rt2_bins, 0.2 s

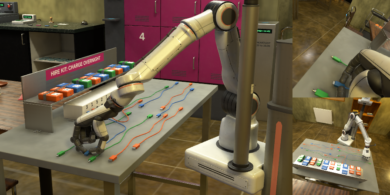R 303 553 818, -7 17 -98, 92 38 0, 0, tips 23 52 154, 26 81 157, 9 62 94, -14 58 84, -30 58 76. Base. Camera -793 1290 1401, 71 -65 -28, -68 -73 0

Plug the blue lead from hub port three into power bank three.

0 128 128 139 128 128 128 255 128 128 128 128 128 128 128 128 125 128 128 126 128 129 127 128 128 128
